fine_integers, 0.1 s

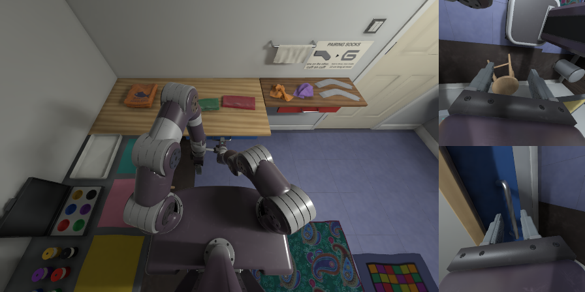R 583 -22 722, 87 -1 -49, -49 0 -87, 38. L 324 110 870, -22 5 -97, -97 4 23, 74. Base. Head 0 60. Camera 10 0 1655, 50 0 -87, 0 -100 0
58286,-2156,72205,-15707,15835,-9235,3764,32426,11030,86955,20773,-21680,-2937,7352,0,0,0,-2,10495

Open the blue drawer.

59356,-2146,71554,-15716,15839,-9188,3764,32426,11037,86949,20765,-21671,-2954,7352,-12,3,0,1,10495
